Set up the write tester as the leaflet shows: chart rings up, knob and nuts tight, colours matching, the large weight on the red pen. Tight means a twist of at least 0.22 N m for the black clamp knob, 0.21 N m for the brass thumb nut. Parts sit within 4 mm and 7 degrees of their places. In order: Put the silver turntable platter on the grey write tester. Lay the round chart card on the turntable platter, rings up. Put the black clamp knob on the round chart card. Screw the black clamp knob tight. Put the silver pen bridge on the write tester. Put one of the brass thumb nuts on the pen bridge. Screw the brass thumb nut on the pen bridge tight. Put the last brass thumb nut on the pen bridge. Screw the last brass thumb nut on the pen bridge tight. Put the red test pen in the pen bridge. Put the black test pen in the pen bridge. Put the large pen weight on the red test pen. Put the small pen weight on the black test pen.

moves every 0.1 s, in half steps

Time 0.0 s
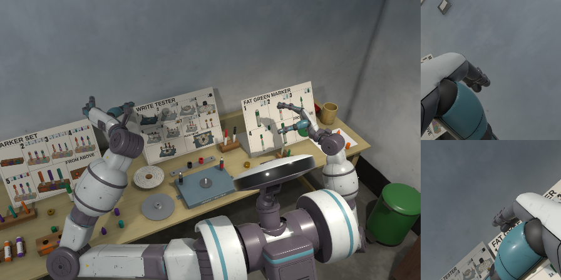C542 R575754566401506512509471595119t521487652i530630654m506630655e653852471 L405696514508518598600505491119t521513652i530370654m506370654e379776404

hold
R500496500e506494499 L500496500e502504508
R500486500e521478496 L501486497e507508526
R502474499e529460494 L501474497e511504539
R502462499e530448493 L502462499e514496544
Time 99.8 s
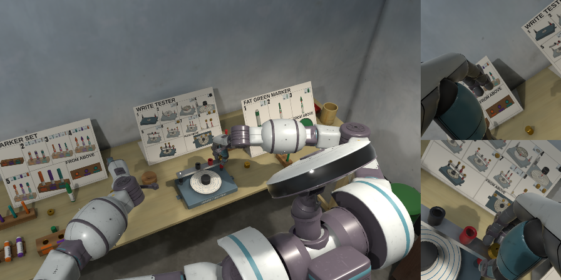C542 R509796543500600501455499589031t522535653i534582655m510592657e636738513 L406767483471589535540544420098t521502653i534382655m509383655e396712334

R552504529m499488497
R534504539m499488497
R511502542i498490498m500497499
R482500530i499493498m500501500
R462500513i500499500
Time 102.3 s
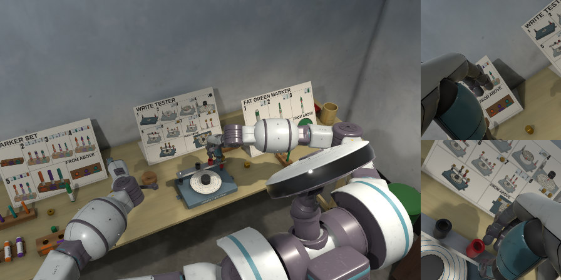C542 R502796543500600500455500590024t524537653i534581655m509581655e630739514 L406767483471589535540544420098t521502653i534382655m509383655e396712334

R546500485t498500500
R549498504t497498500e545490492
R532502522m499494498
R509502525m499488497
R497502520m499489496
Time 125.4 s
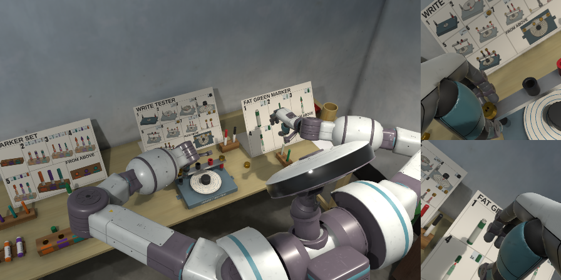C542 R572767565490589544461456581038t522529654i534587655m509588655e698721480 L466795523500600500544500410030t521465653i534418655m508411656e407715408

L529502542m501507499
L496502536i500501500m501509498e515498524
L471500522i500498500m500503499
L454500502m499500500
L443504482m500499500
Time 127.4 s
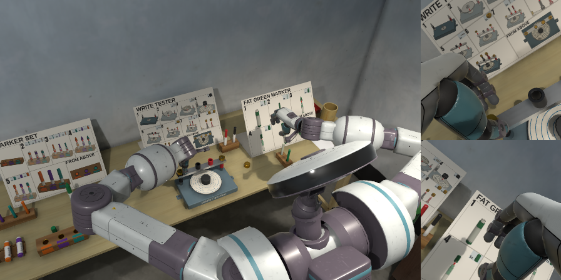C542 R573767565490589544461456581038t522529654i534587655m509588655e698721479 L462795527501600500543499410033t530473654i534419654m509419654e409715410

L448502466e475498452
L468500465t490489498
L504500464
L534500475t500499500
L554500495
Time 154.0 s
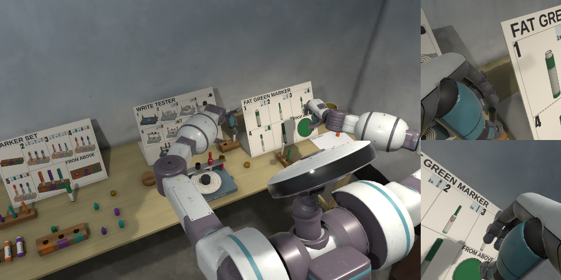C542 R613767584501588548480454586031t521533653i534584655m509583654e709715465 L526793594546589506514500401028t521466653i533418654m509418654e461733459

L500520500e504510498
hold
L500502500
hold
hold
Lt500496500i500503500m500503500
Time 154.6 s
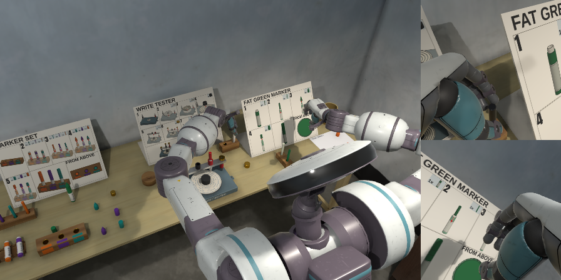C542 R613767584501588548480454586031t521533653i534584655m509583654e709715465 L526795594546589506514500401028t521466653i533418654m509418654e462734459

Lt500495500i500504500m500504500
Lt500495500i500504500m500504500
Lt500496500i500504500m500504500
Lt500496500i500504500m500504500
Lt500496500i500504500m500504500
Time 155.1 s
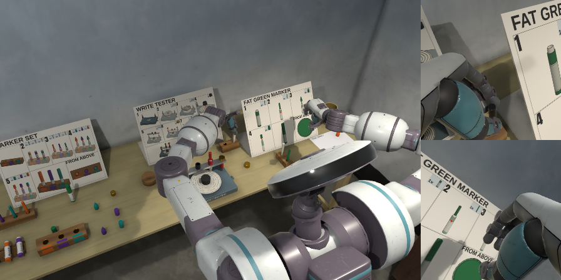C542 R613767584501588548480454586031t521533653i534584655m509583654e709715465 L526795594546589506514500401016t522460653i533423654m509424654e462734459

Lt500496500i500505500m500504500
Lt500496500i500505500m500504500
Lt500496500i500505500m500504500
Lt499500500i500501500m500505500
Lt500501500m500505500
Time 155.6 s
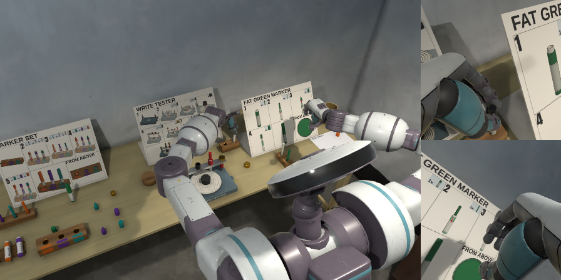C542 R613767584501588548480454586031t521533653i534584655m509583654e709715465 L526795594546589506514500401007t521456654i534428655m509430654e462734459

Lm500502500
L500494500t501493498i500504499m500500499
L500484500t501488497i499505499m500501499
L500462500t501490498
L500438500i499505498m499504498
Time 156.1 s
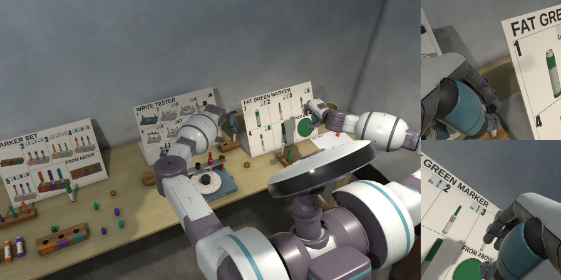C542 R613767584501588548480454586031t521533653i534584655m509583654e709715465 L526791594546589507514500401005t521454653i534428655m509430655e461732458

L500412500t501492498i499506498e488452502
L502394499e485440501
L493388490t502491497i499506498e475436495
L481392476e459442483
L463406460501500502500t502490497i498507498e443448469
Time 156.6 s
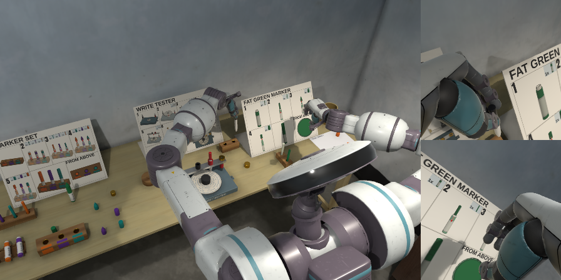C542 R613767584501588548480454586031t521533653i534584655m509583654e710716465 L525766592546589507515500401003t521454653i534429655m508432653e455718457

L453430445502500504500t502490497m500503499e430458457
L452456444502500504500e431472455
L462478454i498508497e447486463
L475490470e466492475
L484496482499502503500
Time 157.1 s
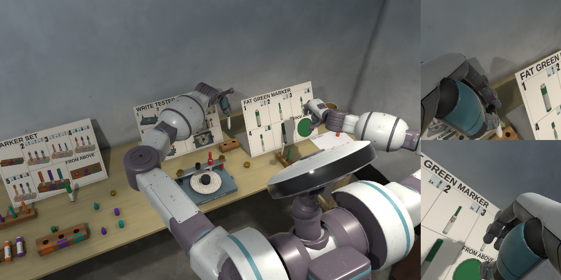C542 R613767584501588548480453586031t521533653i534584655m509583654e709715465 L515755581543590509515502401003t521454653i533429655m508432654e441711448

L481498476
L468496460501502502500
L449492441502500504500
L435494423503500505500e428490432
L428498414503500505500e422490419
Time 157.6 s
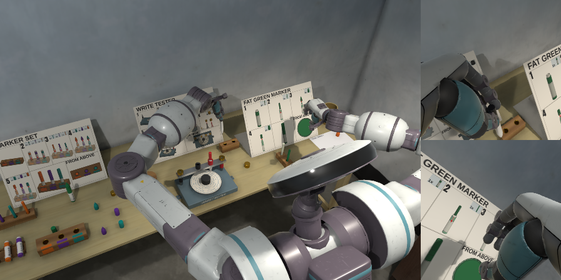C542 R613767584501588548480454586031t521533653i534584655m509583654e709715465 L505754569540591510515505401003t521454653i533429655m508432654e429710437

L426502410503500505500e423494414
L429510411500502504500e429502411
L429512411500502504500e435502410
L431516416500502504500e443504413
L438516424503500505500e453504419
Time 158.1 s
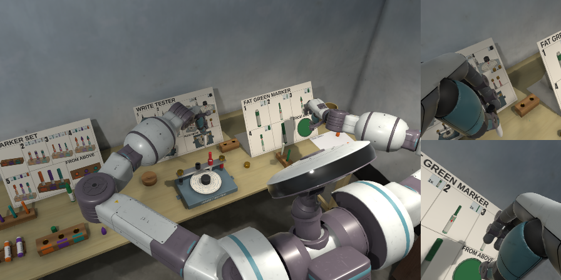C542 R613767584501588548480454586031t521533653i534584655m509583654e710716465 L487756547536592513514508401003t521454653i533429655m508432654e411710414

L451512442e466502434
L468510460499500503500
L484508479
L495504494498502501500
hold
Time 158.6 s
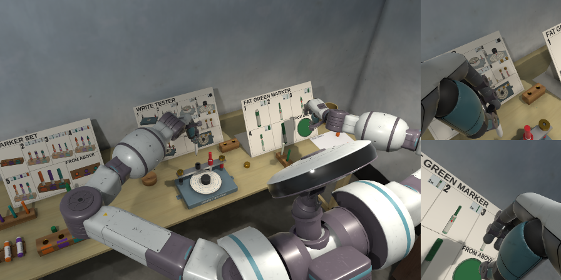C542 R613767584501588548480454586031t521533653i534584655m509583654e709715465 L479759537534593514514509401003t521454653i533429655m508432654e406711404

hold
hold
L503506492498500501500
L506514486496500502500
L510522477495500503500
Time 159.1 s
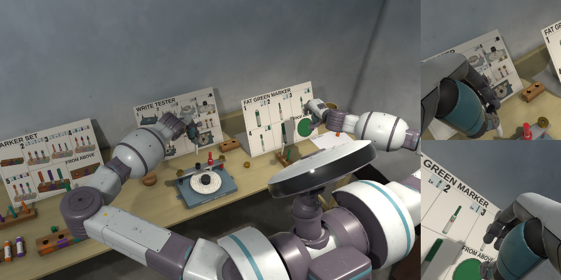C542 R613767584501588548480454586031t521533653i534584655m509583654e709715465 L480760536533593512513508401003t521454653i533429655m508432654e406711404

L511526474495500503500
L509530479
L503530489
L501532497
L500534500e501510502
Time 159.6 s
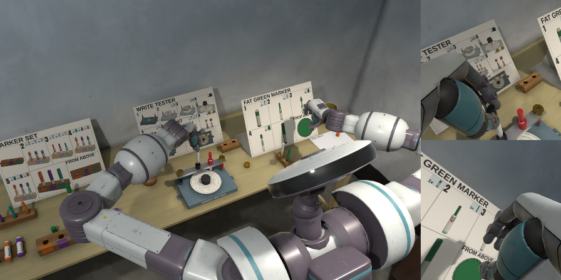C542 R613767584501588548480454586031t521533653i534584655m509583654e709715465 L481767532532594510513506401003t521454653i533429655m508432654e405714403

L500542500e502512504
L500546500
L500554500t503490497i499509497m500501499
L500556500
L499548498
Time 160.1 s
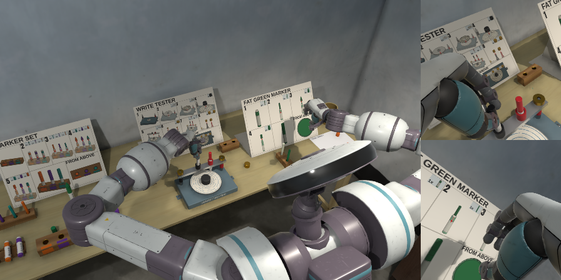C542 R613767584501588548480454586031t521533653i534584655m509583654e709715465 L481779532532594510513506401002t521454653i534429655m508433653e406719403

L500532500t503491497i498508497m500500501
L500516500t502496499i498506498m500500501
Lt502497499i498505498m500499500
Lt503495499i499506498
Lt503493498i499506498m500500499
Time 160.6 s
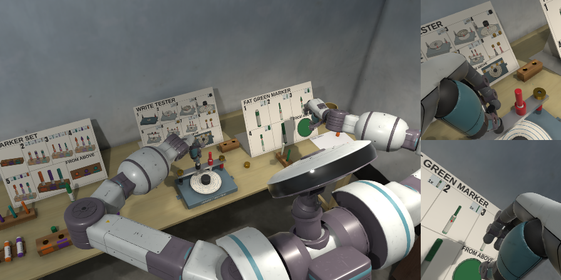C542 R613767584501588548480454586031t521533653i534584655m509583654e709715465 L481783532532594510513506401004t521455653i534429655m508433653e406722403

Lt503492498
L500502500t502495499i499504499m500500501
L500506500
L500508500t502496499i499505498e502498504
L500510500e502498504
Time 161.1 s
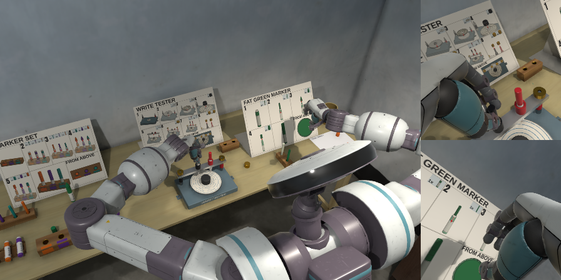C542 R613767584501588548480454586031t521533653i534584655m509583654e709715465 L481784532532594510513506401004t521455653i534429655m508432654e406722403

L500510500t502495499
L500510500
L500508500
L500510500
L500500500t503493498i498506498m500501499
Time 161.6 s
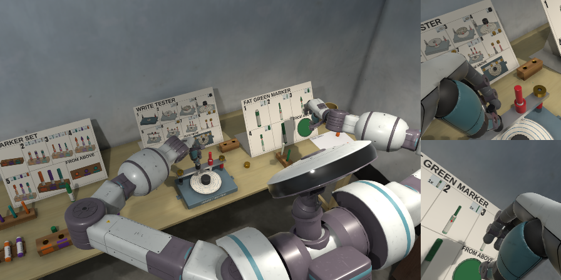C542 R613767584501588548480453586031t521533653i534584655m509583654e709715465 L481786532532594510513506401003t521454653i534429654m508432654e406722403

hold
hold
hold
hold
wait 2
Rt500498501i500503501m500498499
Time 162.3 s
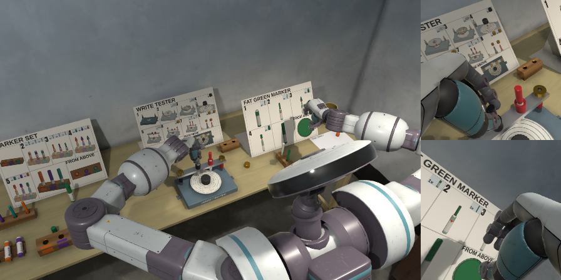C542 R613767584501588548480454586031t521533653i534584655m509583654e709715465 L481786532532594510513506401003t522454653i533429655m508432653e406722403

Rt500486503i498517503m499486490
Rt500472502i496533502m498477469
Rt501466500i493535499m500473448
Rt500468497i491528496m499485453
Rt500478496i491517495m501494474
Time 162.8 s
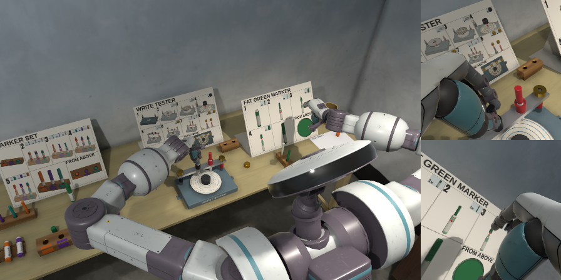C542 R613767584501588548480454586076t521493654i525625655m507554600e709715465 L481786532532594510513506401003t522454653i533429655m508432653e406722403

Ri494508497m502500489
hold
hold
hold
R491500496498500501500t500508502i500491502 Lt501495499i499505499
R479500491496502505500t500511502i500488502 L500498500t500499500i500501500m500501500
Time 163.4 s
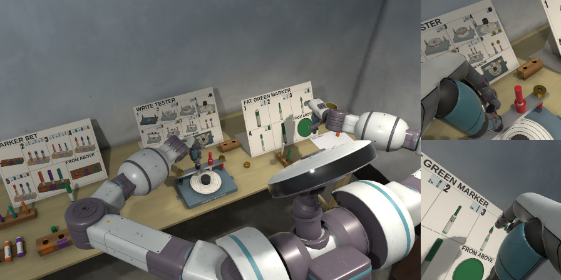C542 R613767584501588547480454587083t521487652i521628653m509554594e709715465 L481786532532594510513506401004t522455653i533429655m508432653e406722403

R457500482494502510500t500513501i500486501 L500490500t500501500i500499500m500499500
R437500474490504515500t500512500i500488500 L500474500
R416500465484504517500t500510500i500489500 L500448500t500501500m500498500
R403502458482504521500t500510500i500490500 L495428498501498502500i500499500m500498500e495462496
R400506455477504525500t500511500i500489500 L475424482505494509500t501503500i500496500m500496500e486458473
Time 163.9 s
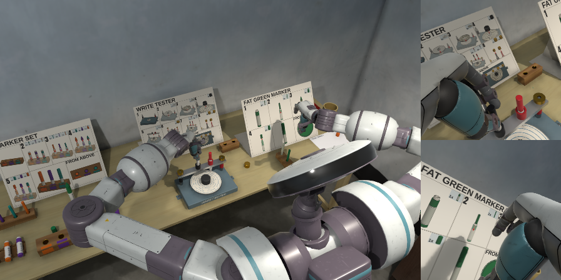C542 R595767576490592538489461591054t521506653i521607654m509554594e704718473 L481777532532594510514506401007t521457654i534427655m508431653e405718403

R403512456475502526500t500511500i500489500 L451434462511488517500t501507500i500493500m500492501e478466449
R412514461475500526500t500510500i500489500 L429456447516484526500t500510500i500490500m500489501e471482427
R424514467476498524500t500510500i500489500 L418472439519482528500m500490501e471494418
R446512479481498519500t500509500i500495500 L415482436519482528500i500496500e472500413
R463510485485498515500t500509500i500495500 L413484437518482529500e477504413
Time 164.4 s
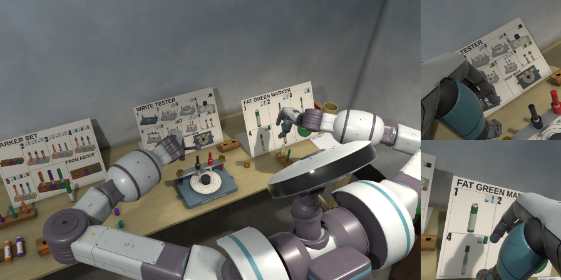C542 R574771566471594519496479598031t521521653i522592654m509554593e697721481 L463766520510596527524524406028t521466654i534417655m508418654e399714384

R477506491490500512500t500501500i500497500m500501499 L413486437515482528500m501499500e480502414
R483508493493500508500t501508498i502487498m500500497e496498505 L409494435513482525500e484506414
R477516490489498510500t500501500i500499500m500501500 L407500434511482521500e488508412
R463520485485498515500t500503500i500498500 L404500437508484519500m500499500e492506412
R454546481482498518500t499499501i499505501 L406508436504486516500e494506411
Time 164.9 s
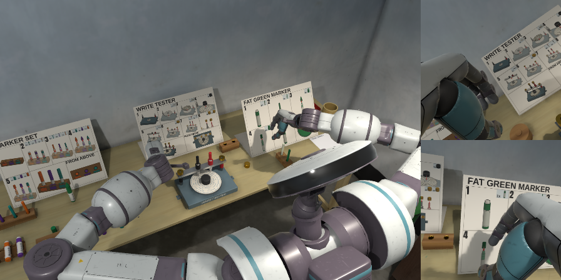C542 R567774563461592509496489599023t522528653i522586654m509555592e695721483 L439763504486592537531540414029t521467654i534417655m509417654e395715362

R455562483482498518500 L405510439502486512500e497502412
R465578485483498516500 L406514436501486511500e500498414
R475572491490498512500i500501500 L406510441500486509500
R487574493495500507500 L415512445498488505500
R493570495497500504500 L428510452499490503500
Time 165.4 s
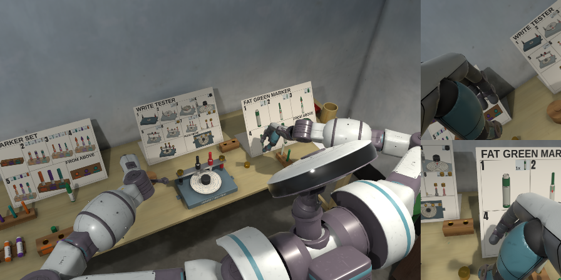C542 R558791559451587498496499600024t521527653i522588655m509555593e691728486 L415766489474590536538544418030t521467654i534417655m509416654e395715341

R497566499 L448508466499494503500
R501562502m500499500 L467506479499496503500
R503552501
R500536500 L496500497
R500518500
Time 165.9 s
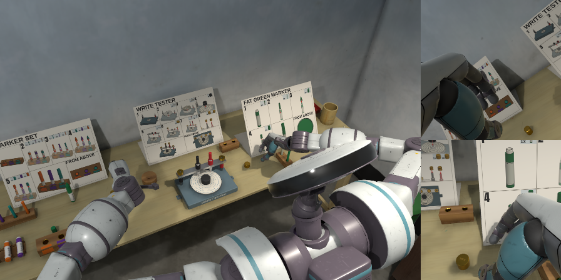C542 R558805559450587498496500600024t521527653i522588655m509554593e689733486 L407767484472589535540544419030t521467654i534417655m509416654e396715334

hold
hold
hold
R491504500
R479510502
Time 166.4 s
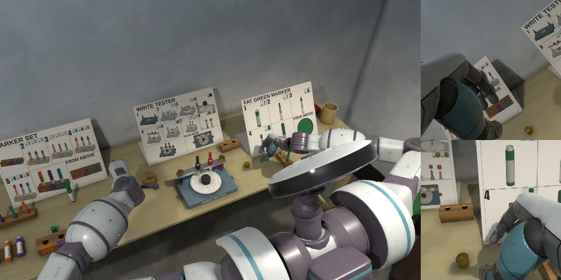C542 R557806559450587498496500600024t521527653i522588655m509554593e689734486 L407767484471589535540544419030t521467654i534417655m509416654e396715334

R458520502e467514527
R443526503
R437534504
R444538505
R462544502500500500500
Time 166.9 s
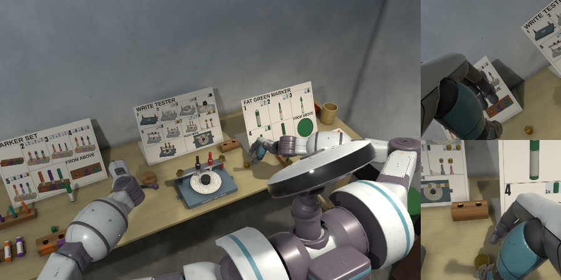C542 R544813559450587498496500600024t521527653i522589655m509554593e678740493 L407767484471589535540544419030t521467654i534417655m509416654e396716334

R482546500
R495540498500500500500
R497530499
R500516500
R500506500
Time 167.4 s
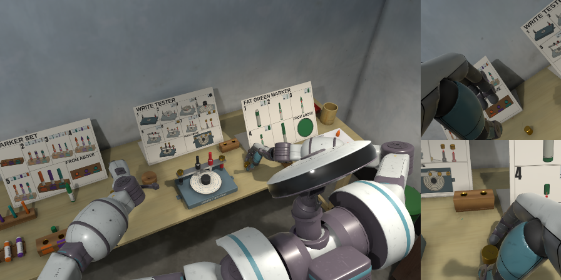C542 R542822559450587497495500600024t521527653i522589655m509554593e675745494 L407767484471589535540544419030t521467654i534417655m509416654e396716334

hold
hold
Rt500504500i500497500
Rt500508500i500494500
Rt500511500i501491501
Rt500512500i501489501
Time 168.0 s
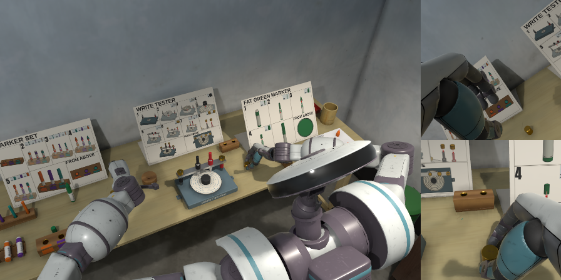C542 R542822559450587497495500600013t522535654i523582655m509554593e675745494 L407767484471589535540544419030t521467654i534417655m509416654e396716334

Rt500510500i502489500
Rt500502498i500497498m500500499
Rt500506497i501494497m500500496
Rt500509496i501491496
Rt500506498i501494498m500500496
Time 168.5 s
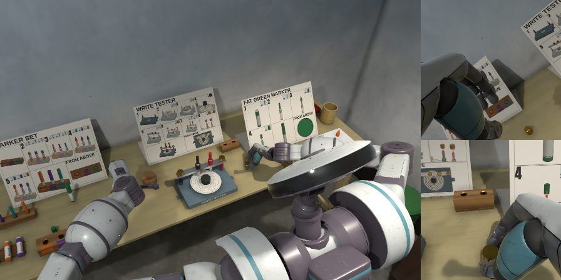C542 R542822559450587497496500600011t522536653i523580655m509554590e675745494 L407767484471589535540544419030t521467654i534417655m509416654e396716334

Rt500503499i500498499m500500496
Rm500500496
Rm500500496
Rm500500497
hold
hold
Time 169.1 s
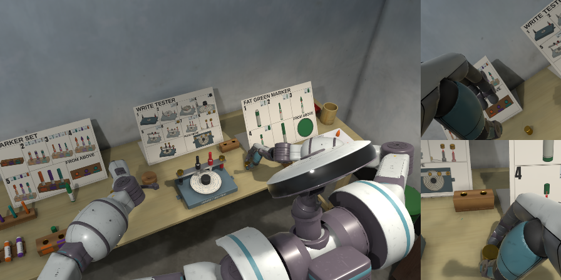C542 R542822559450587497496500600012t522535653i523581654m509554584e675745494 L407767484471589535540544419030t521467654i534417655m509416654e396716334

hold
R500494500
R500482500
R500460500e506476503
R500436500 L500500500
R498412501t501504499i501496499m500501499
